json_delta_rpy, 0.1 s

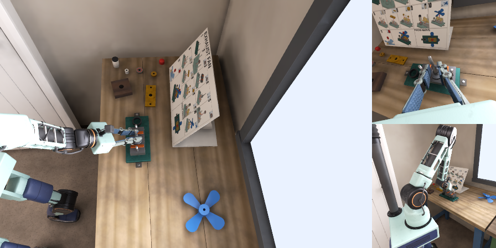R 478 333 97, 63 46 -62, 59 -81 0, 22. Base. Camera 657 -104 1058, 1 48 -88, 99 13 8

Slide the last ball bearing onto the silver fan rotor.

{"arm": {"position": {"x": 0.0, "y": 0.3, "z": 3.8}}}
